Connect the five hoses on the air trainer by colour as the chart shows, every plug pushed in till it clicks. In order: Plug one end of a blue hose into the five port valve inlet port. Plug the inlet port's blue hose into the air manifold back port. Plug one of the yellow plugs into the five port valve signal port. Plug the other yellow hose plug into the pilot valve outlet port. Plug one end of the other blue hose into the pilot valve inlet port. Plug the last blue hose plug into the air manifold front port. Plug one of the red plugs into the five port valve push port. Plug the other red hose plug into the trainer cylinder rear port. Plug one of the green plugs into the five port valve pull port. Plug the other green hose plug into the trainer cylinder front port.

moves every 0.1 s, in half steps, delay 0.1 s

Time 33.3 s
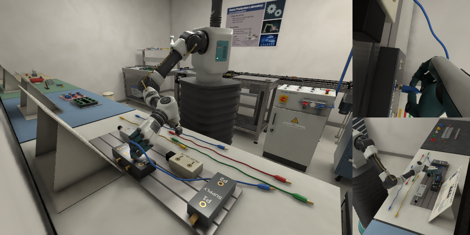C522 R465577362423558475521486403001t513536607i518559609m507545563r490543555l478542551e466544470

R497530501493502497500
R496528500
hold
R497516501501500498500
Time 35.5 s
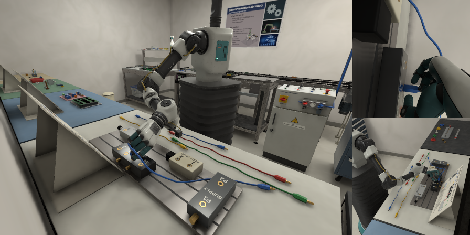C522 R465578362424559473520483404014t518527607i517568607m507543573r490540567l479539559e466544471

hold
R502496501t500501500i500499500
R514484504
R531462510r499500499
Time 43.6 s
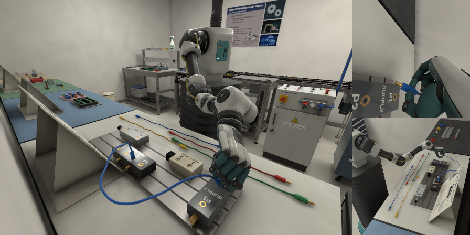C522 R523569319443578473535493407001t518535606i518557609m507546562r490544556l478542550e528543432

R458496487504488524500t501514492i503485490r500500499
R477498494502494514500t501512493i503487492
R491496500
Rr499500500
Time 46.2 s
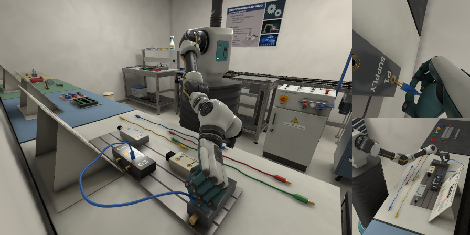C522 R511575314437572472540500408002t518535606i518557609m507546562r489543555l478542550e524540428

Rt502520487i505480485
Rt502522486i505478483
Rt503525483i506476480
R504500506498498504500t503526482i506475479
R507502508496498509500
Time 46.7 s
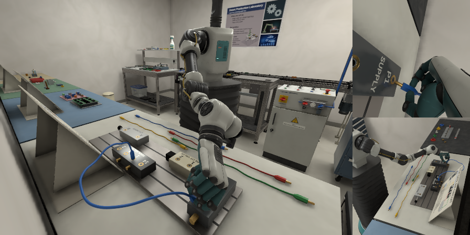C522 R511575314436572472540501408001t518535606i518557609m507546562r489543556l478542551e524540428

R511502509494500513500t503525482
R513504510493500515500
R515506511493500515500
R516508509493500515500
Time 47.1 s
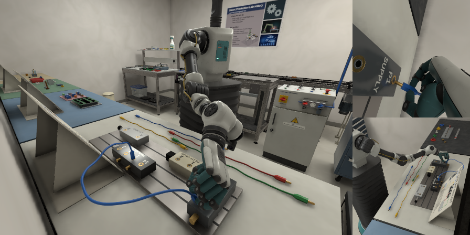C522 R512575315431565469541500409001t518535606i518557609m507546562r489543556l478542551e526542430

R514508509494500513500
R512510508
R511510509501500503500
R511510509
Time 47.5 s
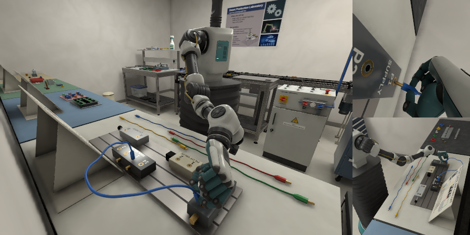C522 R514574315426559467541499409001t517535606i518557609m507546562r489543556l478542551e527543431

hold
R507508508
hold
hold
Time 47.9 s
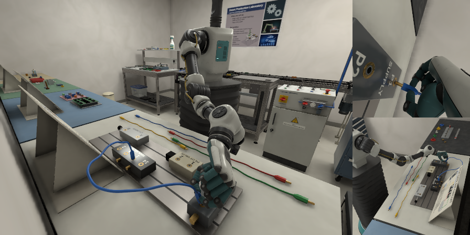C522 R515575316426559467541500409001t518535606i518557609m507546562r489543556l478542551e527543431

R505502504t503522485i505477481
Rt504525483i506475479
hold
R506502505t504523484i506476480
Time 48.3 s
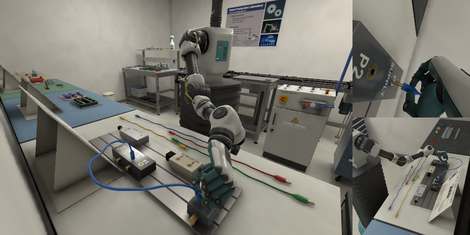C522 R515575316426559467541500409001t518535606i518557609m507546562r489543556l478542551e528543431

R508504506t503521486i505478482
R512506508499500502500t503520487i505479484
R514506509t503519488i505480485
R516506509t503518489
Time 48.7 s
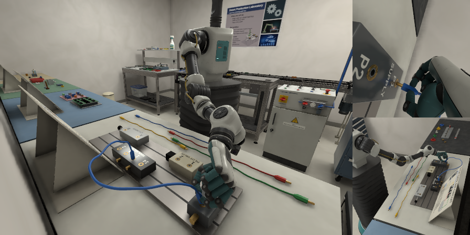C522 R515575316426558467541500409001t517535606i518557609m507546562r489543556l478542551e528543432

R516506509499500502500i504481486
R515508511t504517490
R513508510
Ri504482486
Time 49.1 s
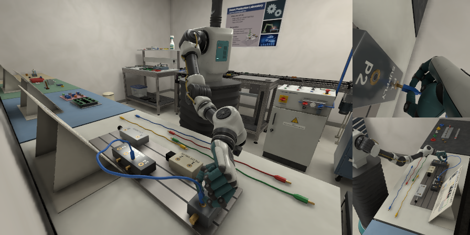C522 R517575317425557466541499409002t516535607i518557609m507546562r489543556l478542551e529544432

hold
hold
hold
hold
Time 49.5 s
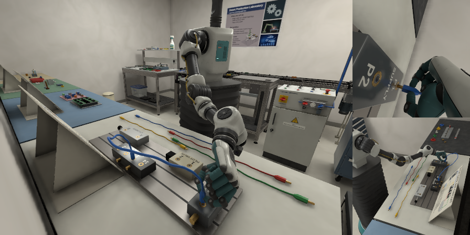C522 R517575317425557466541499409002t516535607i518557609m507546562r489543556l478542551e529544432

hold
R507510508496500505500t506524484i506477481m500499501
R509512509490500508500t506526482i506475479
R509514509489500506500t507526481i507475478
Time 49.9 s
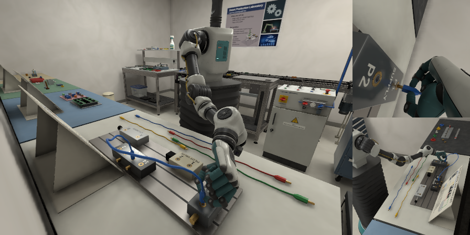C522 R517575317424554465540498409001t516535607i518557609m507545563r489543556l478542551e529545433

R508512506493500501500
R506510505
hold
hold
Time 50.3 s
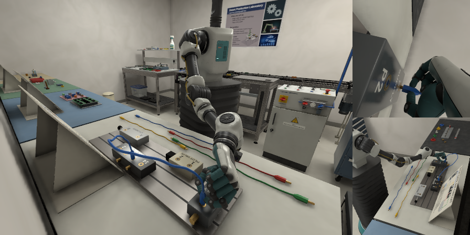C522 R517576317423551463540495409001t516535607i518557609m507545563r489543556l478542551e529546434

R507510503495500496500
R507514503490500493500
R506520505490498493500
R505524504492498494500
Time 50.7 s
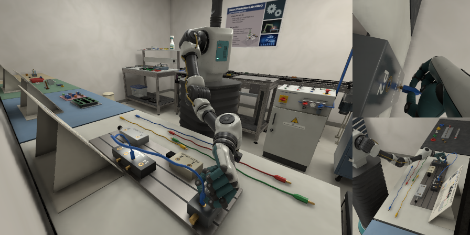C522 R517577317424551461540490409001t515534607i518557609m507545563r489543556l478542551e528546435

R505530504492500494500
R503534503494500495500t507526480i507475479
R503532503497500497500
R503528503
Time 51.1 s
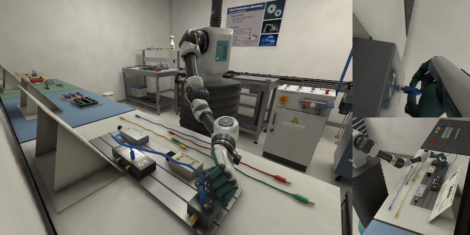C522 R518578317425551457540483410001t513535607i518557609m507545563r489543556l478542551e526547436

hold
hold
R505510504
R505502504
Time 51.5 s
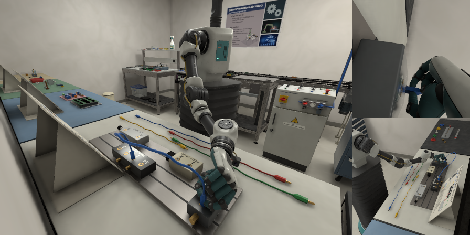C522 R518579317425551457540483410001t512535606i518558609m507545563r489543556l478542551e526547436

R503498503
R502496505
hold
hold
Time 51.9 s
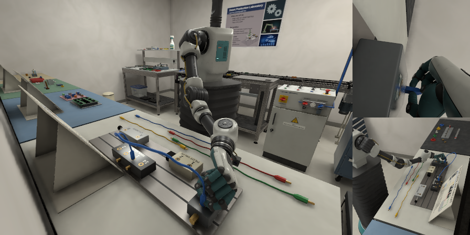C522 R518579317426551457540483410001t513535606i518557609m507545563r489543556l478542551e526548436

Rt507520487i505480485
R505496504t502507496i501492496
Rt500499500i500501500
Rt500497500i500503500
Rt500494501i499505499
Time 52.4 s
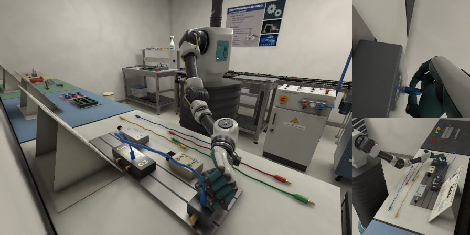C522 R518579317426552457540483410003t513534606i518559609m507545563r489543556l478542551e526548436

Rt502491501i499510499m500499505r500498504l501498503
Rt503495500i499507499m500498507l500499503
Rt504499499i500503499m500499507r501498506l501498505
R500494504m499500506l501499503
